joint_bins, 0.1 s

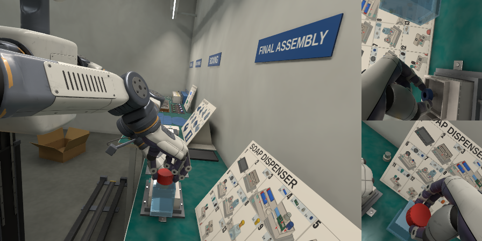R joints 97 71 -102 133 -121 59 -114, 463 -212 202, -2 14 -99, 99 14 0, 32, tips 15 22 124, 24 69 125, 6 69 126, -11 43 55, -22 42 50. L joints 70 14 -96 112 25 -85 50, 470 -55 91, 30 31 -90, -72 70 0, 8, tips 15 -31 124, 15 -64 126, 7 -45 64, -10 -43 57, -22 -41 52. Torso joints 689. Base. Camera 441 -680 447, 9 97 -22, 99 -6 12

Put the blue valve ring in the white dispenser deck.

128 128 128 128 128 128 128 46 128 128 128 128 128 128 128 128 128 128 128 128 128 128 128 127 128 127 127 127 129 128 0 128 128 128 128 128 128 128 128 128 128 128 128 128 128 128 128 128 128 128
